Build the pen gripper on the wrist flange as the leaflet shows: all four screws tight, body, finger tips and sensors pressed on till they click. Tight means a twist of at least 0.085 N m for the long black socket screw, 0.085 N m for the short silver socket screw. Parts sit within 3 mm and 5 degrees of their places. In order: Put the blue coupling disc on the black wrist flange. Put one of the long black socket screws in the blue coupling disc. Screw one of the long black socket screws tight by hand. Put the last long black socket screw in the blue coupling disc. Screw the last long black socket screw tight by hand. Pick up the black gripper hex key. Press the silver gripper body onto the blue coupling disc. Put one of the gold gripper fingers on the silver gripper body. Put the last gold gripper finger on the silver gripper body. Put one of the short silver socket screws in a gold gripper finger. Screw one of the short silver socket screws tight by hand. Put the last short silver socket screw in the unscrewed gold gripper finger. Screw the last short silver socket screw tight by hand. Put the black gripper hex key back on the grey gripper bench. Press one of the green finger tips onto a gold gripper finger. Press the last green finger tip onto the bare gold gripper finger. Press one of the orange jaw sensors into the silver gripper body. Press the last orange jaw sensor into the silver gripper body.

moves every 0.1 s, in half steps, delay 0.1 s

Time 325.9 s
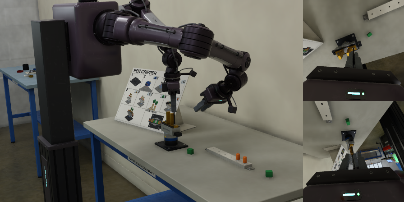C514 R537615679443561555424486436026e528539590 L515622706500600499502499400004e482517763

L498502502500518500500
L496502502500516500500
L496502502500516500500
L496504502500518500500
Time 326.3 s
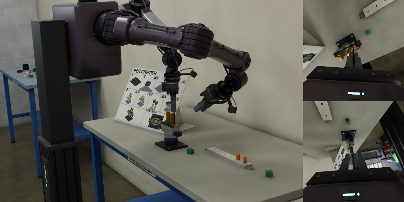C514 R537615678443561555424486436026e528539590 L515622706500600499488499401004e482516763

L496504502500514500500
hold
hold
hold
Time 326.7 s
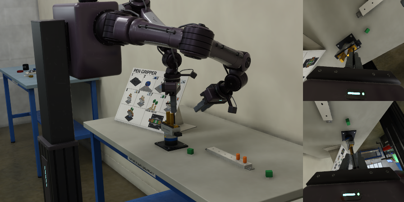C514 R538615679443561555424486436026e528539590 L515623706500600499479499402004e482516762

L496498502500504500500
L498500502500512500500
L498502502500516500500
L498504502500518500500
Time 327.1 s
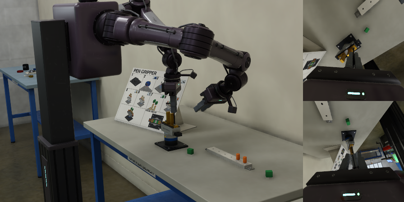C514 R537615679443561555424486436026e528539590 L515623706500600499475499403004e482516762

L498504502500518500500
L498504502502518500500
L496504502502518500500
L496504502500518500500
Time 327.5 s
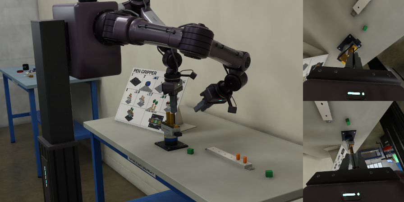C514 R537615678443561555424486436026e528539590 L515623706500600500460500408004e482515761

L496504504500520500500
L498502502500520500500
L498502502500516500500
hold
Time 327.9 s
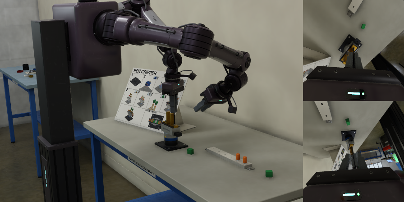C514 R537615678443561555424486436026e528539590 L515623706500600500450500413005e482513760

hold
hold
L496502502498506500500
L496502502498508500500
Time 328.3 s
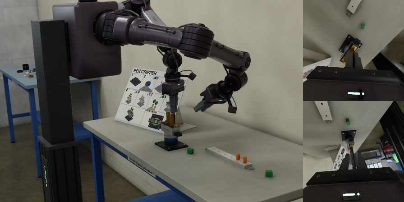C514 R537615678443561555424486436026e528539590 L515623706500600500447500415005e482513760

L498502502498510500500
L498502502500510500500
L498504502500508500500
L496502502498508500500
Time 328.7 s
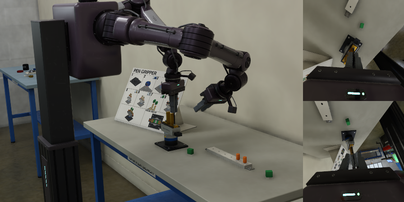C514 R537614678443561555424486436026e528539590 L515623706500600500442500418005e482513760

hold
L498502502498504500500
hold
hold
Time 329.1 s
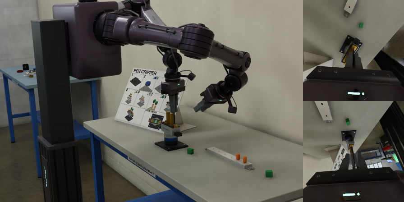C514 R537615678443561555424486436026e528539590 L515623706500600500440499420005e482512760

L496502502500490500500
L496502502500478500500
L496502502500474500500
L498502502500476500500
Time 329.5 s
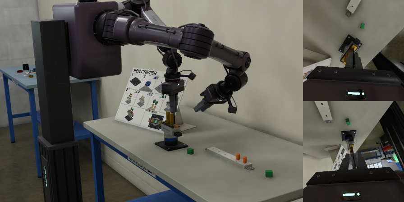C514 R537615678443561555424486436026e528539590 L515623706500600499449499414005e482513760

L498502502500484498500
L498500502
L498498502500498500500
L498496502
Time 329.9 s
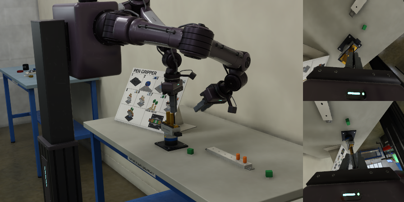C514 R537615678443561555424486436026e528539590 L515623706500600499457499410004e482514761

L498494502
L498490500
R492496499498500498500 L498486502
R486492497496500496500 L496482500500498500500
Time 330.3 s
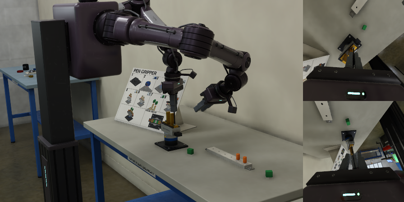C514 R537615678443561555424486436026e528539590 L515622706500600499457499410004e482514762

R475486493493500493500 L494474495494488503500
R465480490489498489500 L495466491485476509500
R461478490487498489500 L496472483477464512500
R465480490487498489500 L496482477471456513500
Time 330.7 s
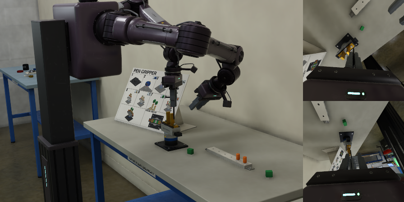C514 R532611677447568550424487437026e525537586 L514616705496600491470491405004e480513765

R475484493491498491500 L499490474469452511500
R483488494 L499494470467452509500
R488494497 L501496468465452504500
R492496499 L502496466466452500500
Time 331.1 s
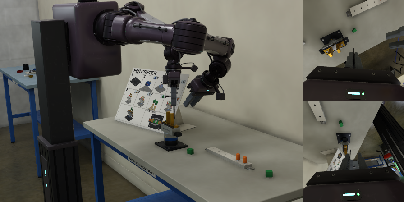C514 R527609675450573546424487437026e522535582 L515614698496594466506466406004e475521776

R494498501498500500500 L503496468466452498500e461554548
L505494470466452495500e455554544
L505492470467454491500e451554541
R498498500 L505494472469456489500
